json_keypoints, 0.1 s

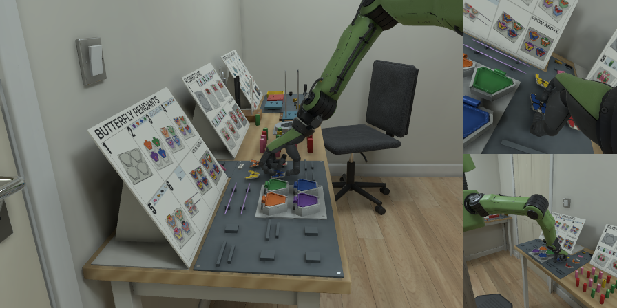R 409 -484 1, 3 14 -99, 94 -35 -2, 18, tips 17 24 106, 17 70 107, 6 43 74, -10 40 66. Base. Camera 614 507 421, -7 -94 -32, -99 9 -6
{"arm": {"points": [405.3, -501.0, 119.8, 391.3, -477.8, 1.4, 426.7, -490.9, 0.6], "thumb": [17.4, 23.9, 106.5], "index": [17.1, 69.9, 107.3], "middle": [6.0, 43.4, 74.3], "ring": [-9.8, 39.9, 65.5]}, "base": [0.0, 0.0, 0.000]}

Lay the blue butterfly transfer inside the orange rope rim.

{"arm": {"points": [405.2, -501.2, 119.5, 394.6, -479.2, 1.1, 423.3, -489.8, 0.5], "thumb": [17.4, 28.8, 106.5], "index": [17.1, 65.9, 108.3], "middle": [6.0, 43.6, 74.0], "ring": [-9.9, 40.2, 64.8]}}
